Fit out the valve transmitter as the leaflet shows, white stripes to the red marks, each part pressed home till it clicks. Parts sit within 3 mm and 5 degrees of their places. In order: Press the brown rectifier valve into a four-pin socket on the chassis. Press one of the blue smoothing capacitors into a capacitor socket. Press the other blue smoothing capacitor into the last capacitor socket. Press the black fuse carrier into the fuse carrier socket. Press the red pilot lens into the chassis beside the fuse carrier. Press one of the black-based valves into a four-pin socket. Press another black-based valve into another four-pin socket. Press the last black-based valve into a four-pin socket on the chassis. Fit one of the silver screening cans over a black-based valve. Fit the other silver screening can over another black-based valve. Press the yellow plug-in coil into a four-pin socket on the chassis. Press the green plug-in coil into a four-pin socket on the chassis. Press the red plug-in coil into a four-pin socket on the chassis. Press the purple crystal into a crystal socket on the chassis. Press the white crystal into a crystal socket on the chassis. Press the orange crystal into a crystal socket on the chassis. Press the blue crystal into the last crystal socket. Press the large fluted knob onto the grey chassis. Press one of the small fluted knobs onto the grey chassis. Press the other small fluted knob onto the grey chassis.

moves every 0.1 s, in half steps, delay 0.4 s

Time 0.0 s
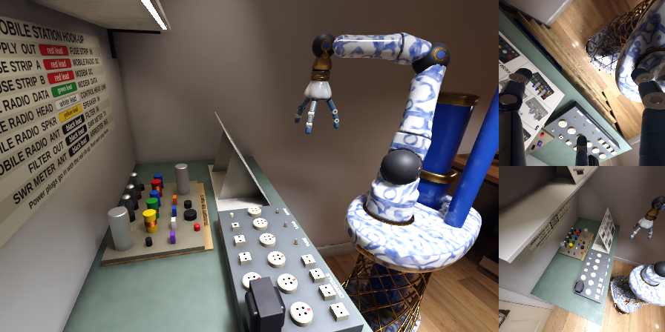C524 R557551461500600500556500417142t500418647i571541647m429541647e637498451

hold
R500496500
R500484500e500484500
R500468500e500466500
R500456500e500456500
R500448500e498456500
R500448500e498458500
R500456500e500460500
R500462500e500460500
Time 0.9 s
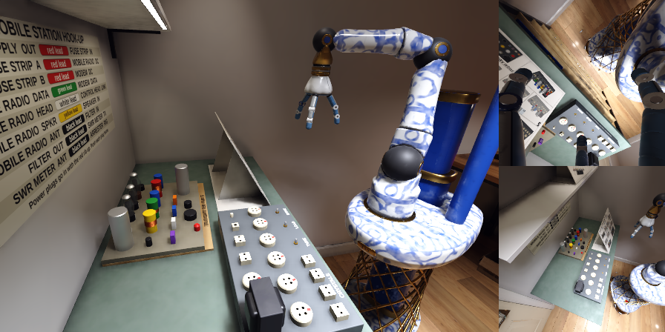C524 R557546461500600500556500417142t500418647i571541647m429541647e637494451

R500460500e500458500
R500456500e500456500
R500456500e500456500
R500462500e500458500
R498472500e500460500
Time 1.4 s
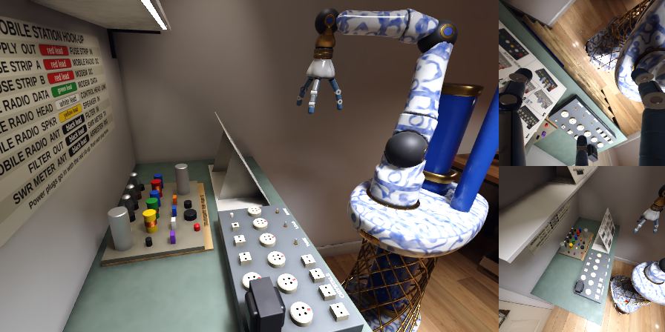C524 R557534461500600500556500417142t500418647i571541647m429541647e637483451

R498486500e500476500
R500496500
hold
hold
hold
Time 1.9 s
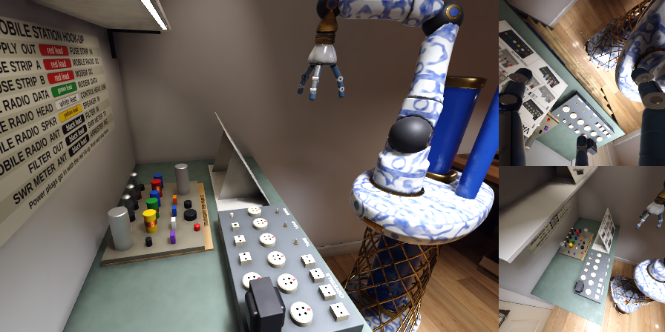C524 R557524461500600500556500417142t500418647i571541647m429541647e637471451

B501498499
B505489496
B510476492
B515464488
B519455484
B522449482
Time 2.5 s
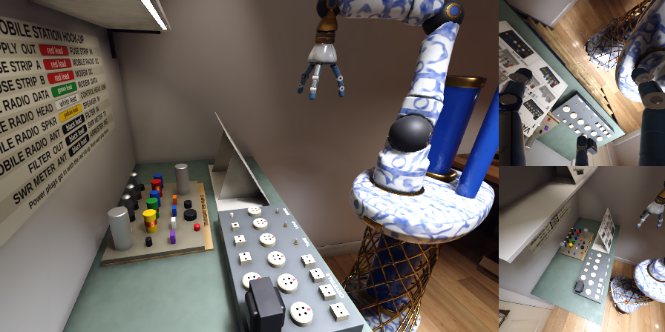C524 R557524461500600501555500417142t500418647i571541647m429541647e637470451

B523447481
B522449482
B518456485
B514467489
B509479493
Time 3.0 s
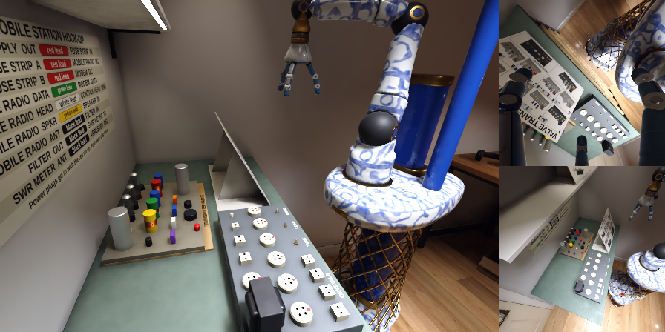C524 R538524479500600500551500414142t500418647i571541647m429541647e619470463

hold
hold
hold
hold
R492480499t500502500i499499500m501499500
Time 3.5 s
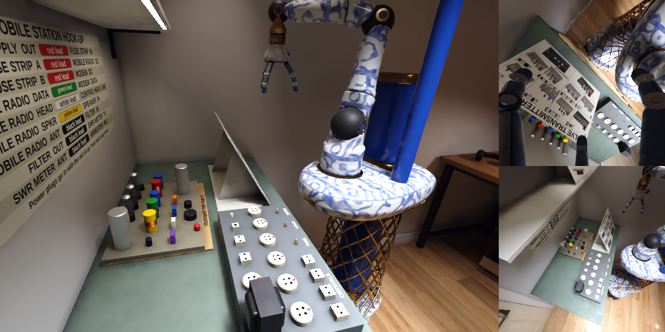C524 R523524494501600500547500412142t500418647i571541647m429541647e602470476

R487458492500500502500t500507500i494497500m506497500
R462458481502502504500t500512500i490494500m510494500
R435472472501504506500t500511500i490495500m510495500
R416496462501506508500t500509500i491495500m509495500
R410518459501506510500t500506500i491495500m509495500
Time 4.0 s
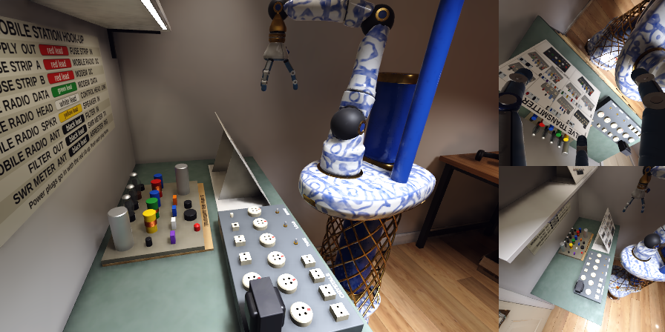C524 R523521494500600500547500412142t500419647i570540647m430540647e601470476

R410534459501506510500t500505500i491494500m509494500
R410542459503506510500t500505500i491495500m509494500
R410546461503506512500t500506500i491495500m509495500
R412550461501506512500t500507500i491495500m509495500
R416552464501506512500t500508500i490494500m510495500
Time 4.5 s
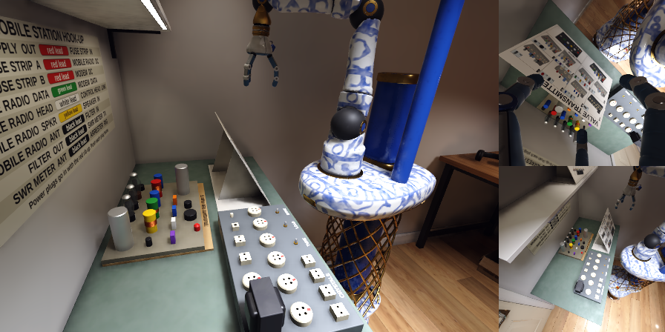C524 R503519484494600501544504410113t500434647i555532647m445532647e587466467

R414552464503506512500t500508500i490494500m510494500
R416552464503506512500t500508500i490494500m510494500
R414552464501506512500t500508500i490494500m510494500
R414552464501506512500t500509500i490494500m510494500
R414554464503506510500t500511500i495497500m505497500e435536458
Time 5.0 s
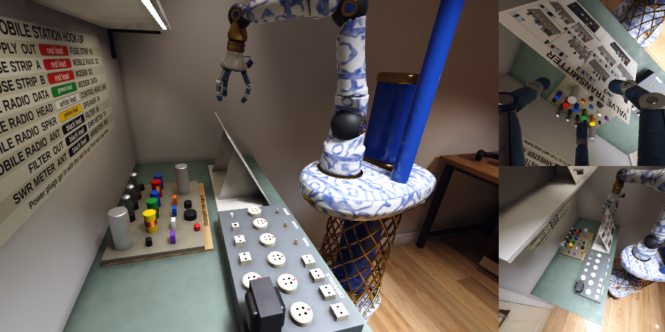C524 R477534472485599504538509408082t500446647i540523647m460523647e563467444

R416554464503504510500t500512499i496498499m504498499e434540460
R414552462501504512500e440542467
R414552464501506512500t500508498i487492496m513492496e441546473
R414552462501506512500t500501500i499499500m501499500e441550475
R414554462501506512500t500503500i497498500m503498500
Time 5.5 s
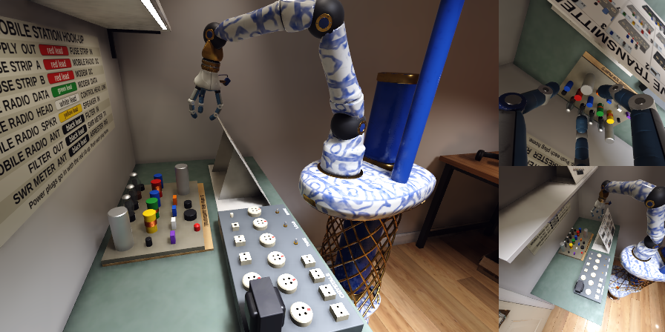C524 R456546463479598506533513407057t500458647i529517647m471517647e547474434

R414554462501504512500t500502501i505503502m495503502
R414552462501504512500
R414552462501506512500
R414552462501506512500
R414554462501504512500
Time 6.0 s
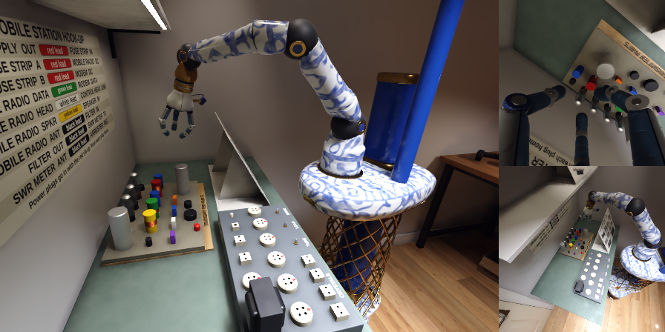C524 R433561452471595508528517405043t500466646i524514646m476514646e530488427

R421552466501504510500e449586502
R433550470499504510500e455580507
R450544478499502508500e469564508
R469536488499502506500
R484520496
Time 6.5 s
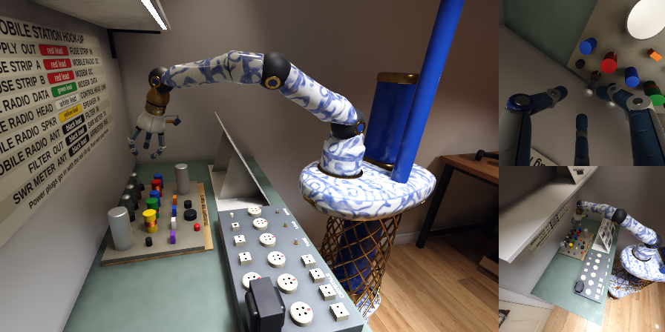C524 R408576440463592511521520404046t500468647i527515647m473515647e512513425

hold
hold
hold
R500500500
hold
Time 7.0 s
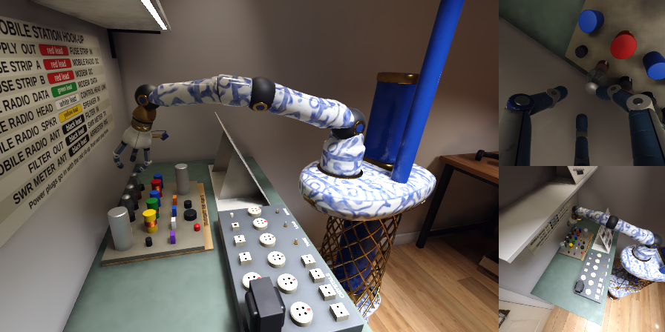C524 R400584437460591512519521404047t500468647i527515647m473515647e506523427

R504508500
R508524497502498500500
R508542497
R504558498
R502566500
R500568500
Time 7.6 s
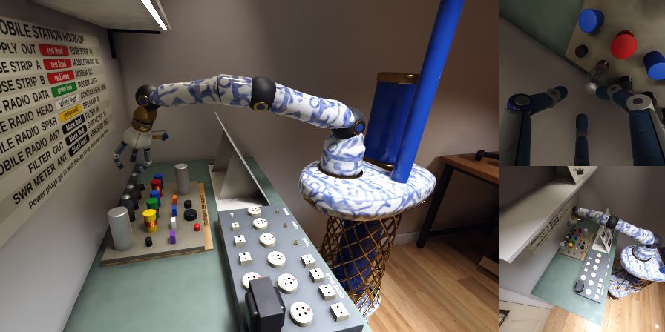C524 R400585437460591512519521404047t500468647i527515647m473515647e507523426

R502556500
R500530502
R500510500
hold
hold
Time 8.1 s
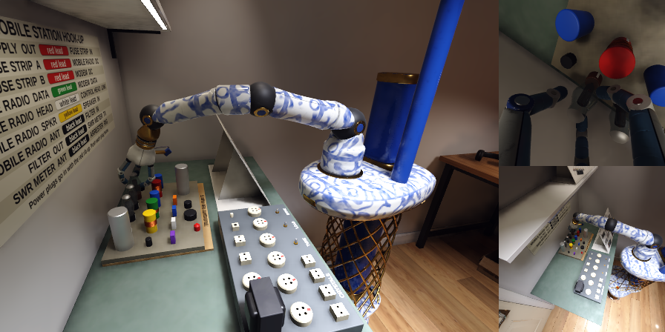C524 R401600436460591512520522404047t500468647i527515647m473515647e506527424

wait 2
Rt500503500i497498500m503498500
Rt500505500i495497500m505497500
hold
Rt500505500i495497500m505497500
Rt500505500i495497500m505497500
Rt500501500i499499499m502499499
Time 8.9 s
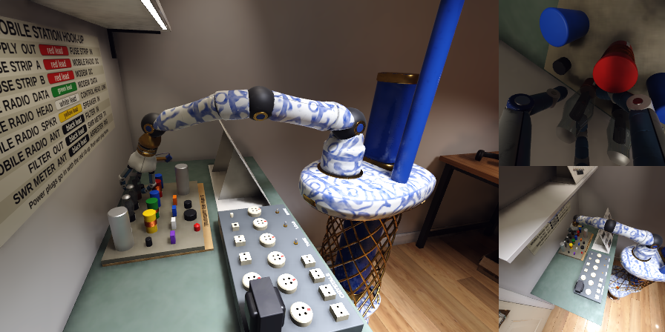C524 R401604436459591512520522404046t500469647i527515647m473515647e506529424

Rt500508497i489494495m512494495
Rt500515493i479488489m521488488
R500496500t500522489i472485483m527484483
R500478500t500520490m526485484
R500454500i474486484m525485485
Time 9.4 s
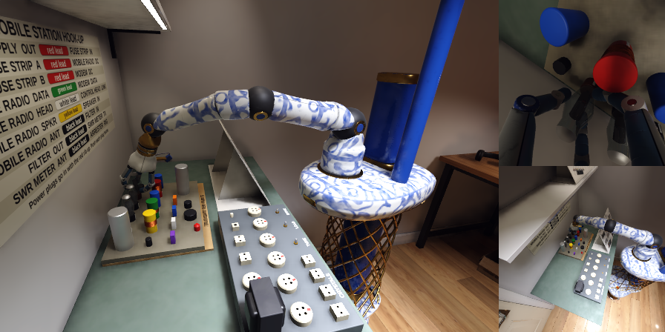C524 R401604436459591512520521404036t500474647i522513647m477513647e506529424

R500430500t500517492i476488487m523486487
R502414498t500514494i480490489m519488490
R512408487e519458492
R525410473t500515494i479489489m520487489e529450477
R548428453498500498500t500516493i477488487m522487488e545440459
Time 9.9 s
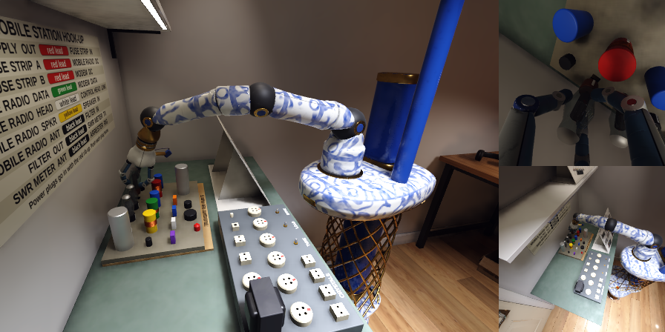C524 R401597436459591512520521404031t500476645i521511646m480512646e506527424

R566450439t500518491i475487485m524485486
R575468428500500496500t500519491i474486484m525485485
R577480425501500494500
R577488425
R577492425500502496500
